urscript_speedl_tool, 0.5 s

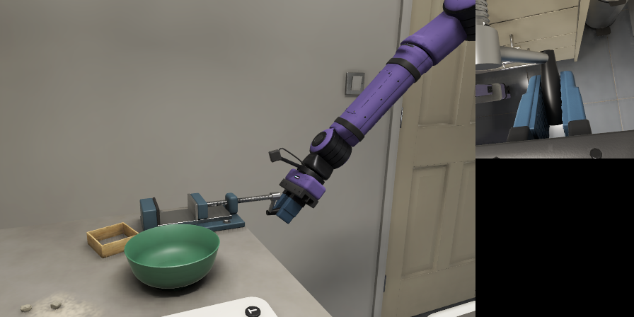R 103 284 727, -61 76 -22, -34 0 94, 15. Camera 1176, 0 21 98, 100 0 0

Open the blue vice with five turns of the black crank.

speedl(in_tool([0.111, -0.045, -0.140, 0.00, 0.00, 0.00]), a=5)
rq_move(229)
